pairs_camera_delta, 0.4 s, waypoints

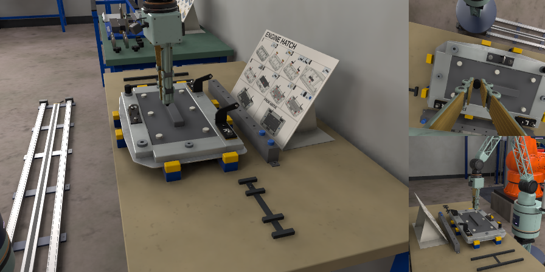R -113 -125 1061, 1 86 50, -36 -46 81, 21. Camera 558, 0 -88 -48

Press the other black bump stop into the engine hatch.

position x=-39 y=+66 z=-85 rotation rx=-1.4 ry=+2.4 rz=+2.2 grip=-10
